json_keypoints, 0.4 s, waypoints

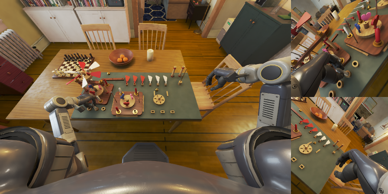R 414 -338 318, 0 1 -100, 98 17 0, 17, tips 15 31 125, 24 63 125, 6 63 125, -10 40 66, -21 39 60. L 421 379 86, 0 0 -100, -94 34 0, 5, tips 14 -36 125, 24 -55 126, 6 -57 125, -10 -41 60, -21 -40 54. Base. Head 0 58. Camera 101 0 712, 53 0 -85, 0 -100 0
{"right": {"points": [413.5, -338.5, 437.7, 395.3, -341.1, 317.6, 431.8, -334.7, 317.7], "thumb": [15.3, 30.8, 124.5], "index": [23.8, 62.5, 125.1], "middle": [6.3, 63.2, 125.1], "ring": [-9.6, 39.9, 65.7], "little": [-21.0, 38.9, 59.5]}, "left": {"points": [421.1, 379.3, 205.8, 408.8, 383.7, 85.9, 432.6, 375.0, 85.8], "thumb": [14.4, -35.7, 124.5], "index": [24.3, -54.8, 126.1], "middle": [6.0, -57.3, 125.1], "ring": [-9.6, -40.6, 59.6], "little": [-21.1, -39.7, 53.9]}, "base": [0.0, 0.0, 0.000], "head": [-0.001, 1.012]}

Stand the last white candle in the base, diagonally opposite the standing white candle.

{"right": {"points": [413.4, -338.4, 437.6, 395.4, -341.0, 317.6, 431.7, -334.7, 317.7], "thumb": [15.3, 30.9, 124.5], "index": [24.5, 62.4, 125.1], "middle": [6.2, 63.1, 125.1], "ring": [-9.6, 40.0, 65.7], "little": [-20.7, 39.2, 59.5]}, "left": {"points": [421.0, 379.0, 218.2, 411.3, 382.3, 98.2, 430.0, 375.5, 98.1], "thumb": [16.4, -46.3, 121.5], "index": [22.9, -48.3, 124.0], "middle": [6.1, -53.1, 123.2], "ring": [-10.6, -42.3, 55.6], "little": [-21.5, -41.7, 50.9]}, "base": [0.1, 0.0, 0.000]}
